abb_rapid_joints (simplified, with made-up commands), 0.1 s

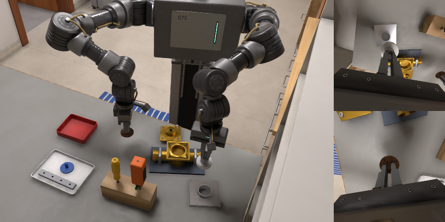R joints 105 35 -123 123 -63 -2 -100, 438 -249 110, 0 1 -100, 100 7 0, 10. L joints 109 -5 -121 58 -72 33 -40, 628 56 223, 0 0 -100, -21 -98 0, 8. Torso joints 748. Base. Camera 1359 -41 1094, -73 -4 -69, -9 100 3
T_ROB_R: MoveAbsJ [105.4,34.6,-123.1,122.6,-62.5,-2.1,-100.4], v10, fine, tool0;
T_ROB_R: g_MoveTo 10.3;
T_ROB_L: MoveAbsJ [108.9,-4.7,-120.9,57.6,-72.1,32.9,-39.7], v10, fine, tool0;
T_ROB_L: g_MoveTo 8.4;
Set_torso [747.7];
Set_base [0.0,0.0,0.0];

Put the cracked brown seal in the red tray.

T_ROB_R: MoveAbsJ [105.7,43.8,-125.1,124.9,-63.4,-4.2,-100.1], v400, fine, tool0;
T_ROB_R: g_MoveTo 0.0;
T_ROB_L: g_MoveTo 0.4;
Set_base [-0.1,0.0,0.0];
